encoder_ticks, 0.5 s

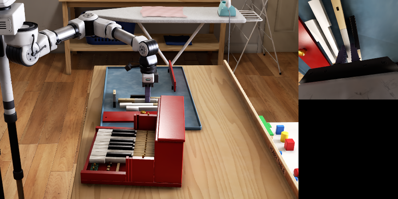R joints -52 97 94 103 84 85 -48, 743 9 29, 0 0 -100, 3 100 0, 15. Torso joints 600. Base. Camera 654 -1842 843, 5 91 -40, 100 -5 1
1452,3151,3116,3220,3002,3013,1497,15,600,0,0,2048

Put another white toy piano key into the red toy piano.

1462,3199,3054,3289,2945,3048,1478,9,600,0,0,2048
